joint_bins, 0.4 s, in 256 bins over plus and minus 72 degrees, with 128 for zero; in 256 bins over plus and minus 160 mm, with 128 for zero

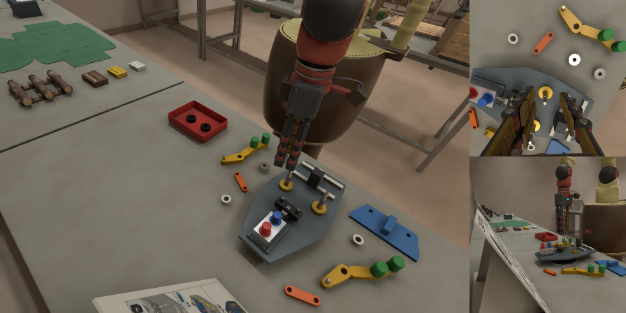R joints -16 11 41 101 1 27 87, 491 132 142, 1 1 -100, -96 -29 -1, 38. Torso joints 273. Base. Camera 888 255 504, -60 -39 -70, -61 79 8

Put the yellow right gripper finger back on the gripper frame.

143 127 131 131 127 124 85 74 128 128 128 128
